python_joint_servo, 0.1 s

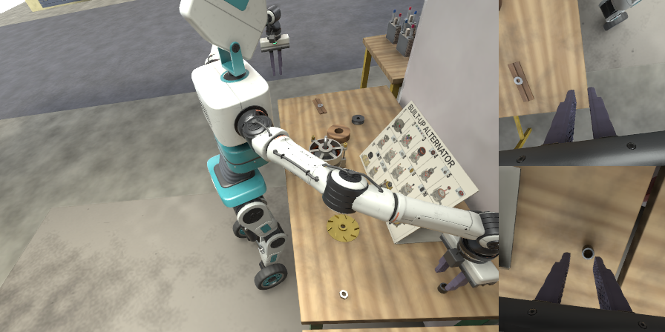R joints 103 78 -123 43 -72 79 -21, 352 -732 64, 0 2 -100, -29 -96 -2, 38. L joints 106 68 -82 119 -73 107 -57, 360 299 246, 0 0 -100, -93 36 0, 20. Torso joints 397. Base. Camera -141 -849 887, 15 69 -71, 91 -37 -16
right.servo_j([1.792, 1.365, -2.139, 0.750, -1.265, 1.380, -0.371])
right.gripper.move(0.038)
left.servo_j([1.852, 1.185, -1.425, 2.082, -1.265, 1.867, -0.992])
left.gripper.move(0.020)
torso.move(0.397)
base.move(0.000, 0.000, 0.000)

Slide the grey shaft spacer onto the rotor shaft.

right.servo_j([1.730, 1.321, -2.155, 0.666, -1.201, 1.340, -0.420])
left.servo_j([1.854, 1.185, -1.423, 2.081, -1.263, 1.870, -0.992])
